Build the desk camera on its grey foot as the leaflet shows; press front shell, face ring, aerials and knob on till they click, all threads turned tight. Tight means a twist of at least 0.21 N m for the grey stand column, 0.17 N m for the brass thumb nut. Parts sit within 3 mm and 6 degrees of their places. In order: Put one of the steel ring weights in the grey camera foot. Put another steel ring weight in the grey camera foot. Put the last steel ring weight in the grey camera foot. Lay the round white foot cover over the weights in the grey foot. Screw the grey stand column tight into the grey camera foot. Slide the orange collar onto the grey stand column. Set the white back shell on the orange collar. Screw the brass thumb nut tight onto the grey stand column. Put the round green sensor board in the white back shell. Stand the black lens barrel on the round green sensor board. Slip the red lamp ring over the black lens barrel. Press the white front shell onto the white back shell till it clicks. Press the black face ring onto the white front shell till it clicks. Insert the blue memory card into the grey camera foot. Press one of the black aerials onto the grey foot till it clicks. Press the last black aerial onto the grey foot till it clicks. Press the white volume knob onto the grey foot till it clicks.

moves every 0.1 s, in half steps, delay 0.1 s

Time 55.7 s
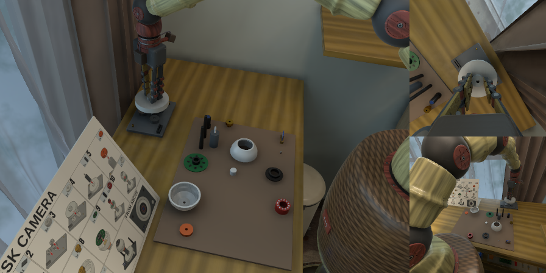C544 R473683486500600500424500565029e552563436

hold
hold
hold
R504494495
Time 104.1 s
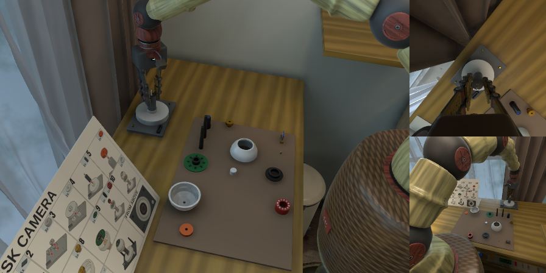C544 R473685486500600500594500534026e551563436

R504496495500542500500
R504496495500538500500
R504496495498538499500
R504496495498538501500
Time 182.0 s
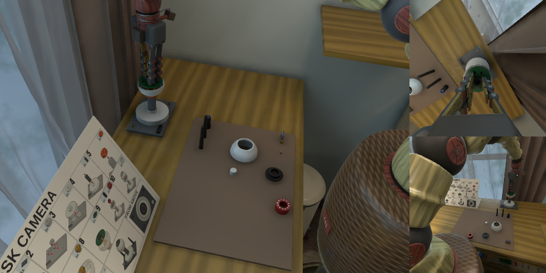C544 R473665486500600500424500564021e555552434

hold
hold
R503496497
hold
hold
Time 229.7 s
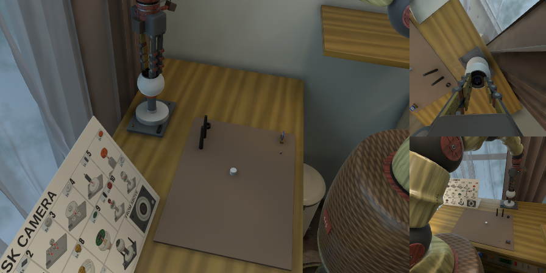C544 R473658486500600500425500566032e557550433

R503510497
R506518495
R506526495
R506534495
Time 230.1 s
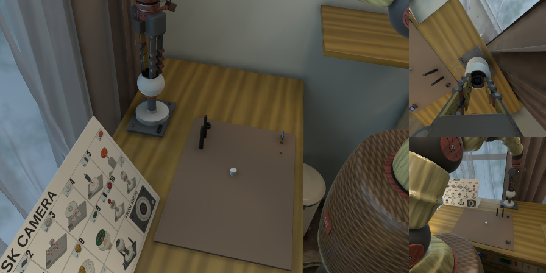C544 R473658486499600501425499566032e557551433

R508534494
R508528494
R506510495
R503492497
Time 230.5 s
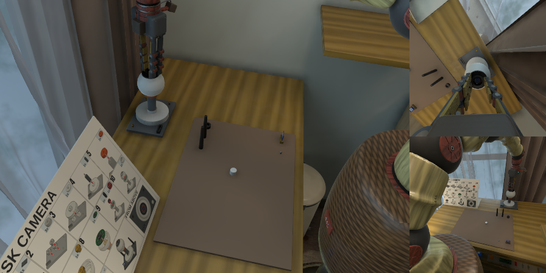C544 R473658486500600500425499566032e556551433

R503488497
hold
hold
hold
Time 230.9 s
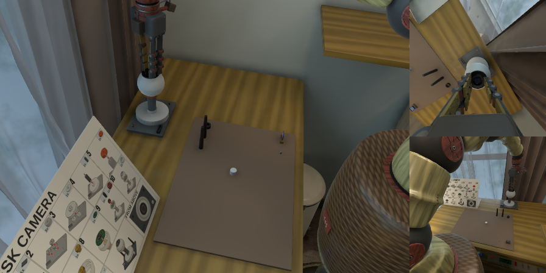C544 R473658486500600500425500566032e557550433

hold
R505492497500500500512
R505496497
R505498497
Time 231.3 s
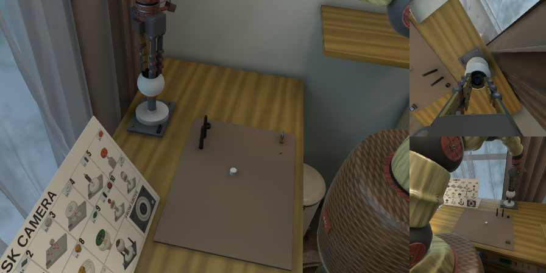C544 R473658486500600500425500566032e557550433

hold
hold
hold
hold
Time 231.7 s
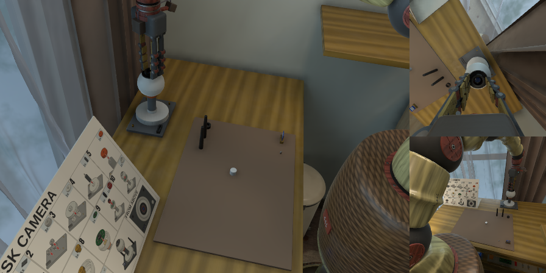C544 R473658486500600500425500566044e557550433

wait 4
R503498497
hold
hold
R503480497
R505462497500502500490
R516446494499510502476
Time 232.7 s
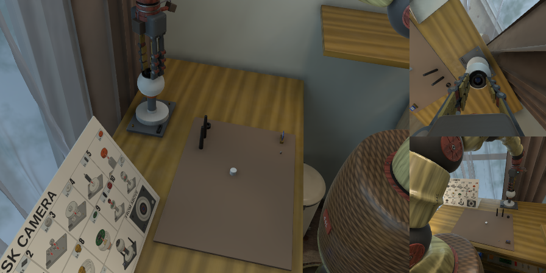C544 R473655486500600500425500566044e557549432

R534444491499522502500
R563454485497538503500
R587468481497552503500
R602482478497562503500
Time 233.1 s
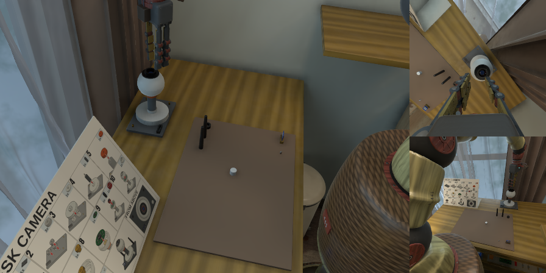C544 R485647483498600499444499583027e568535429

R605490476497564503500
R607498475497564503500
R607504477497564503500
R605506476497566503500
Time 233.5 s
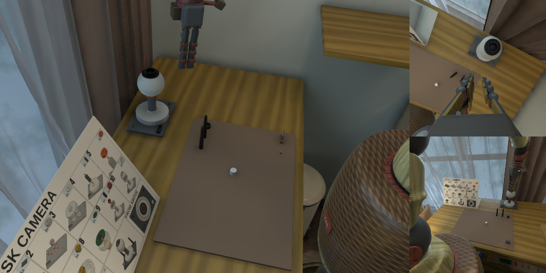C544 R507647478493600500488499599020e583522424

R605510476499566504500
R605514476501564504500
R607518477501564504500
R604520478501564502500
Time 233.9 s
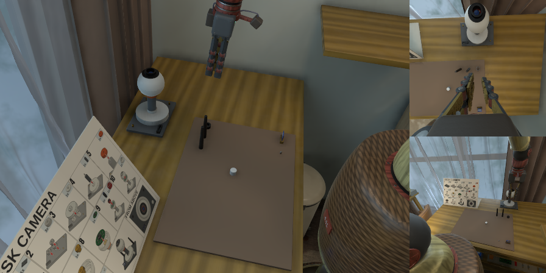C544 R529650474490599504535500594020e597514417

R602524478501564502500
R600530477501564502500
R600534477501564502500
R600540479504566501500
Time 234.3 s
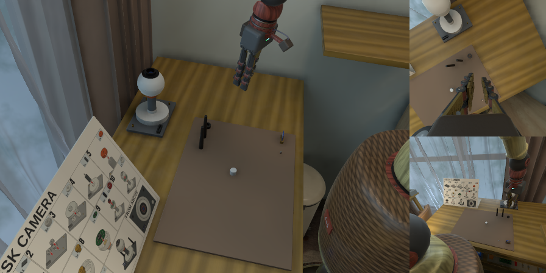C544 R547656470490599509570501572020e607511412

R597544480504566501500
R592552479504564501500
R585560481504564501500
R576572482504564499500
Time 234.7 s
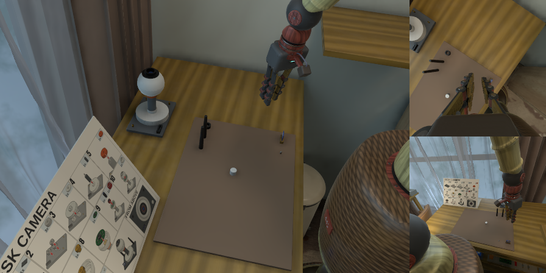C544 R569669465495599516597501526020e611513411

R565578485506564500500
R545580488506558500500
R527572493504546499500
R513554498502526499500
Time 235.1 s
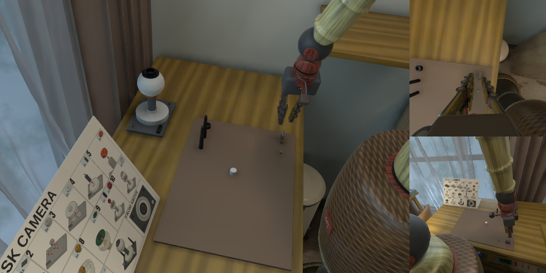C544 R579685463502598520599501485020e610525413

R504536499502510499500
R500516500
R501504498
hold
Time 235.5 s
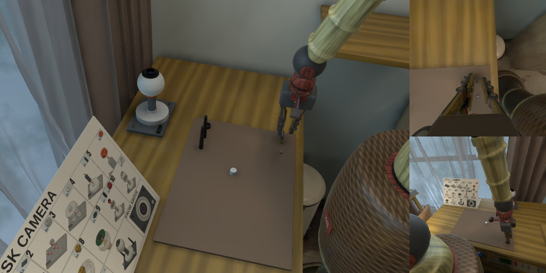C544 R579691463504598520598500481020e608530414

hold
R501510502
R500524506
R501530504
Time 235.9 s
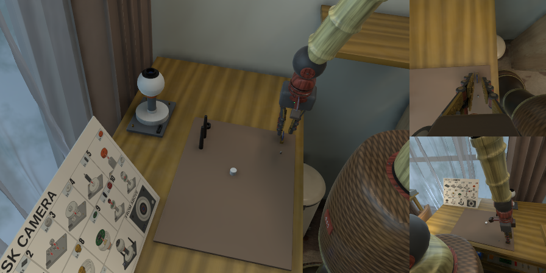C544 R579693463504598520598500481020e607532415

R499522502
R501512496
hold
hold
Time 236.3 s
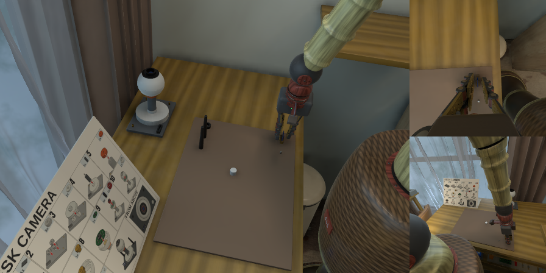C544 R579697464504598520598500481020e606535416

R502496499500500500480
hold
hold
hold
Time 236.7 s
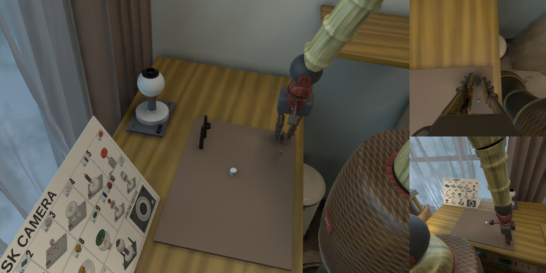C544 R579697464504598520598500481019e606535416

hold
hold
hold
hold
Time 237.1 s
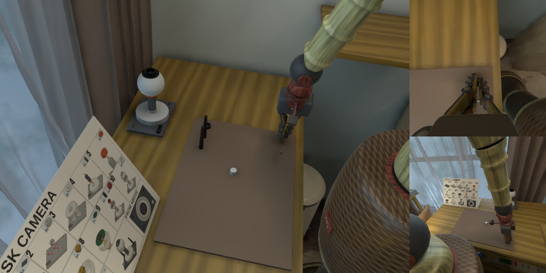C544 R579697464504598520598500481002e606535416

hold
hold
hold
hold
R502480499
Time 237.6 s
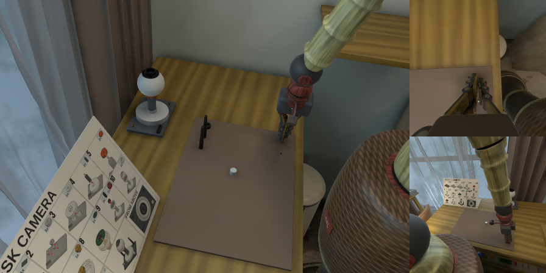C544 R579697464504598520598500481001e606535416

R498460501
R481446509
R457446519
R431454530
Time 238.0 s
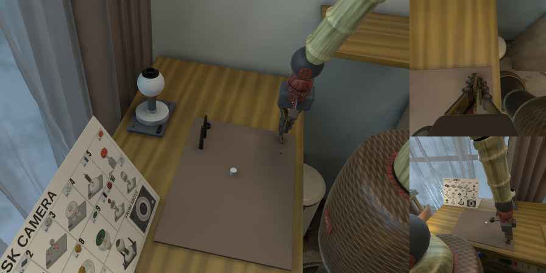C544 R576689465504598521598500481001e606529415

R413462535
R403470532
R400476527
R398480520
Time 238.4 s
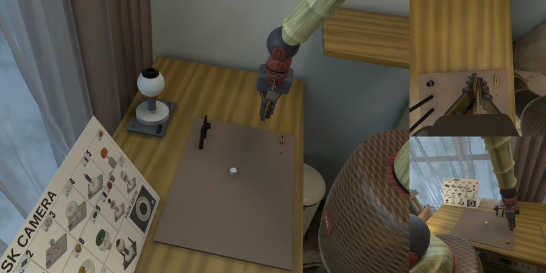C544 R558682472505598520598499481001e597529418

R397482516
R395486511
R394490507
R396492501
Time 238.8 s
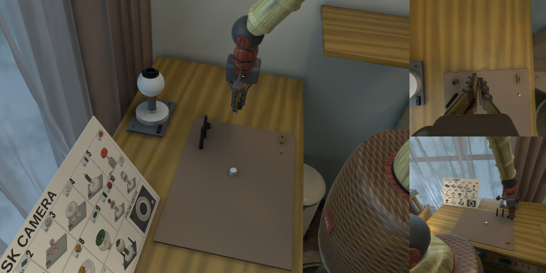C544 R535680476505598520598499481001e585534420

R395494497
R395498490
R396500486
R397504481
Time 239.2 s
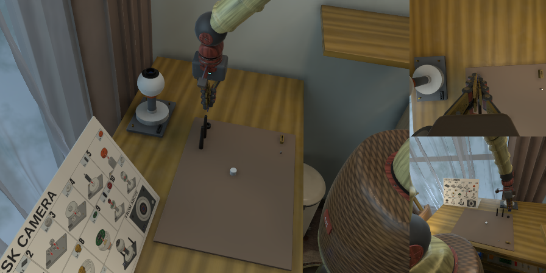C544 R510680475505598520598499481001e573541421

R398506477
R401512469
R406518466
R424528468
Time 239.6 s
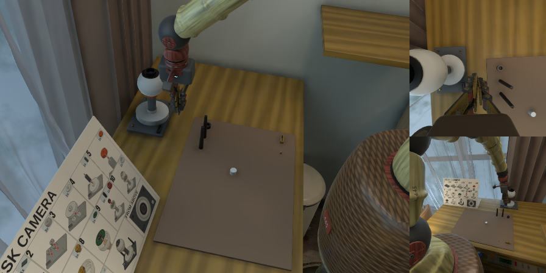C544 R491683470505598520598499481001e560551419

R445536474
R471536483
R493528494
R502514499
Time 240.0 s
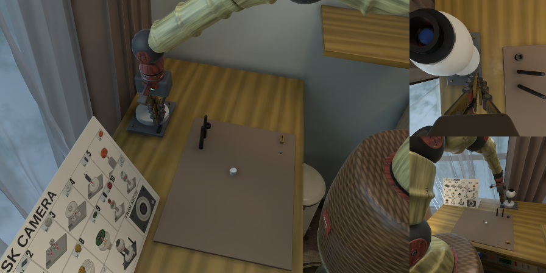C544 R480691466505598520598499481001e554559418

hold
hold
hold
R502498499
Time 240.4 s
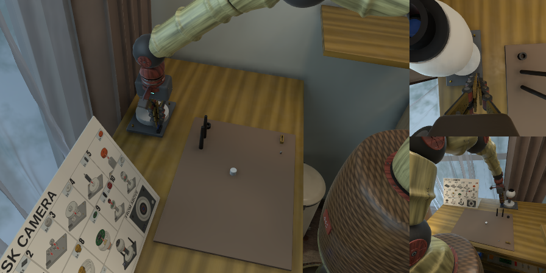C544 R480692466504598520598500481001e554559418

R504500499
R504504499
R504506499
R502506499
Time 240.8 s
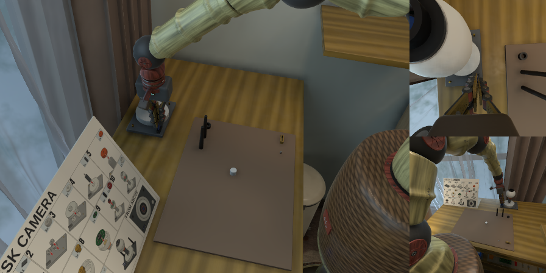C544 R481693466504598520598500481001e554560419

R502504499
R502510499
R502514499
R502498499
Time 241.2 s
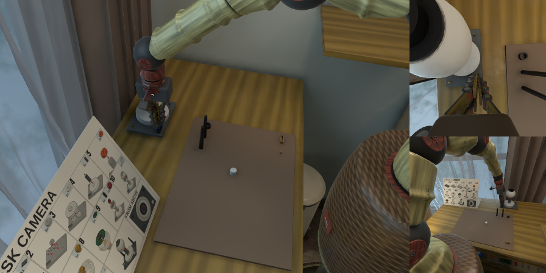C544 R481693466504598521598500481001e554561419

hold
hold
hold
R503494497
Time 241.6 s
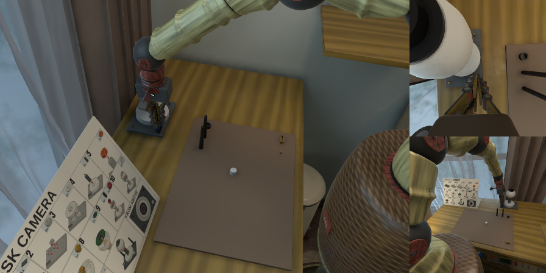C544 R481694467504598521598500481001e554560419

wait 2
R502494499
hold
R502498499
R502502499
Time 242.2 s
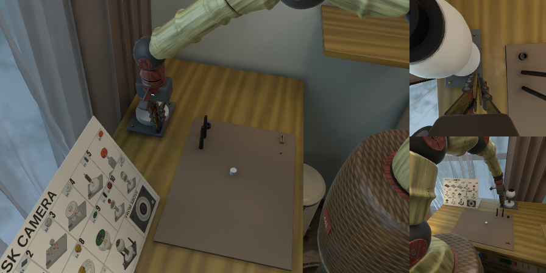C544 R481694467504598520598500481001e554560419

R502506499
R501508498
R501510496
R501506496
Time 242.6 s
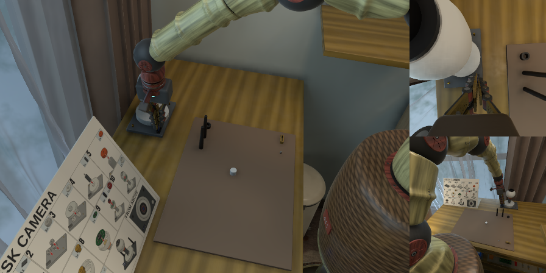C544 R481696467505598521598500481001e553562419

R503502497
R503500497
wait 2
R503498497500500500510
R503496497
hold
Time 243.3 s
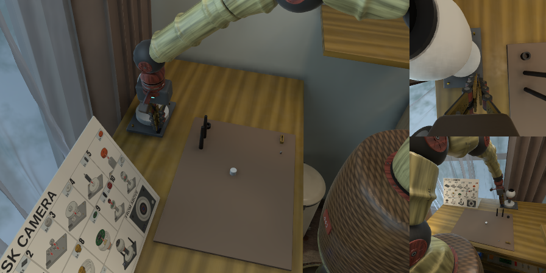C544 R481696467504598521598500481001e553562419

hold
hold
hold
R500494500
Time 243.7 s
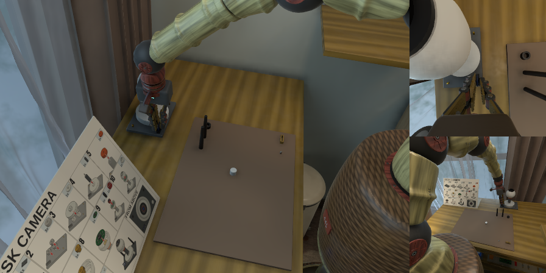C544 R481696466504598521598500481016e553562419

hold
hold
hold
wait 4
R502478499
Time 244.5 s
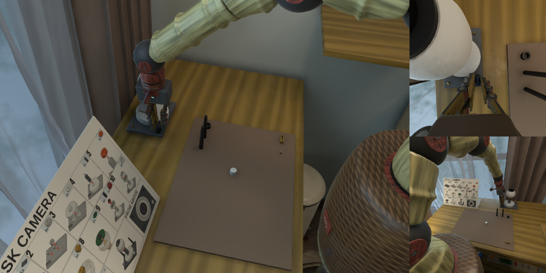C544 R480696467504598521598500481016e553562419

R502458499499498502512
R507434496498492501500
R519422491494482500500
R539420482492468500500
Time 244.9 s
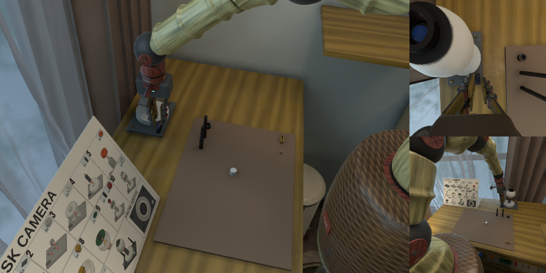C544 R481687466503598520599500485017e558553418

R562428472488456499500
R581442463486450498500
R589454459484450497500
R594470456485450496500
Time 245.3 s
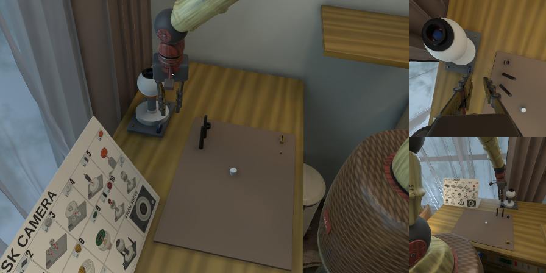C544 R497672459497599510598501521028e572537415

R591480458485452494500
R579496465488460492500
R560508474492470493500
R536522483495482496500
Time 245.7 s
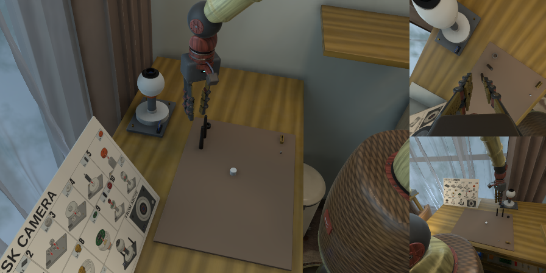C544 R513671452499600501588500548028e580530414

R515526492497494497500
R505516497
hold
hold
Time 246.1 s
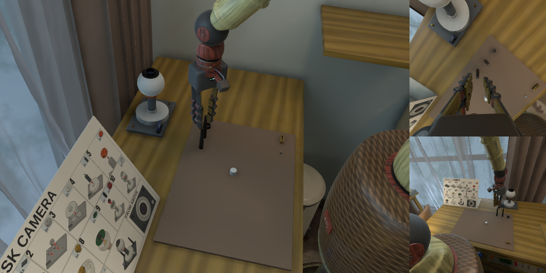C544 R514675451500600500586500550028e579532415

hold
R502514499
R500534500
R500552500
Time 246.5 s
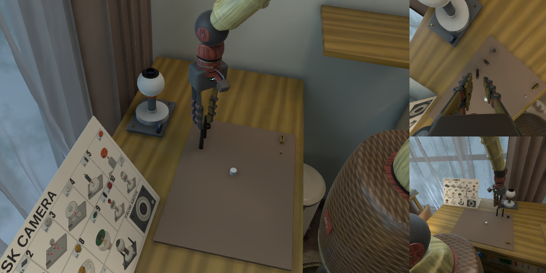C544 R515677451500600500586500550028e578534416

R500556500
R502548499
R503532497
R503514497
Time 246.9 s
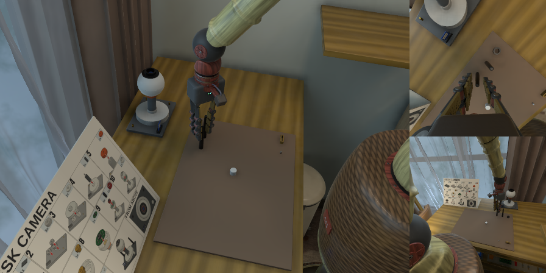C544 R514689452501600499586500550028e574540418

R502502499
hold
R502496499502500501472
hold
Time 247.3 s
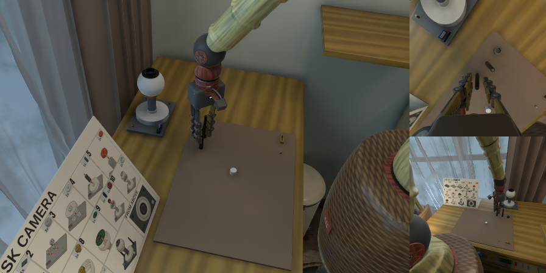C544 R515690452500600500586500550028e574540418

hold
hold
hold
hold
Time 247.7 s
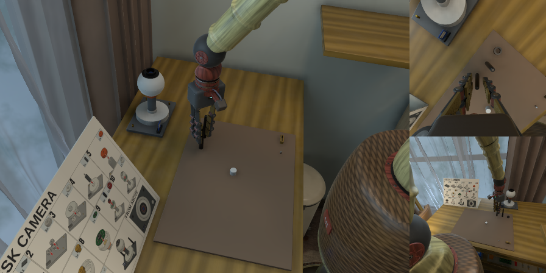C544 R515690452500600500586500550022e574540418

hold
hold
hold
hold
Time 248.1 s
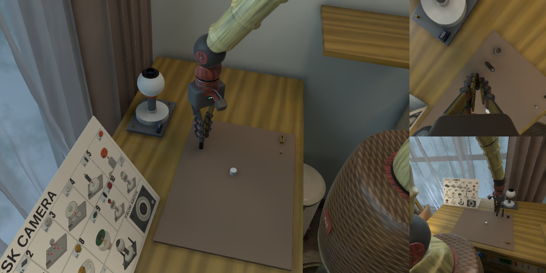C544 R515690452500600500586500550008e574540418

hold
hold
R501476498
R495454496500496500500
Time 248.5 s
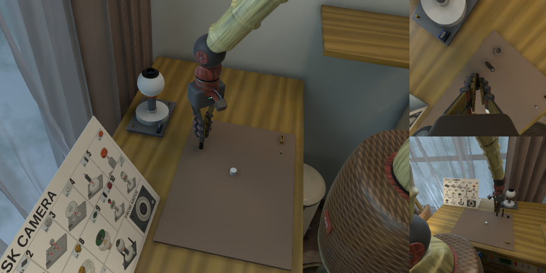C544 R515690452500600500586500550008e574539418

R474438488500482500500
R449438481498464499500
R418446480500452500500
R398456485500448500500
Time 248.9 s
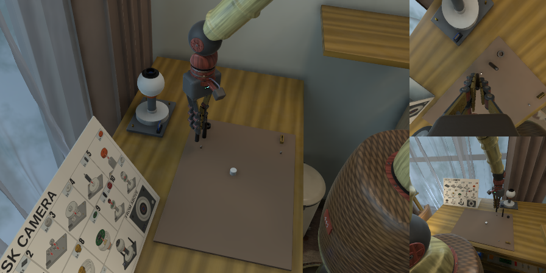C544 R504677449500600500573500568008e573536414

R390468497500446500500
R390472512499444502500
R395480530499444502500
R400486544499444502500
